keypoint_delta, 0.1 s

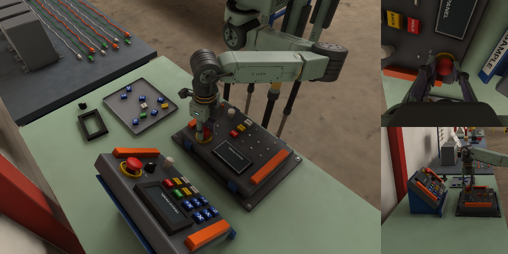R 23 631 503, 0 100 0, -56 0 -83, 35. Base. Camera 716, -3 77 63, 100 3 0

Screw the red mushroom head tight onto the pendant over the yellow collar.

R500500501484500463510500535 B500500500
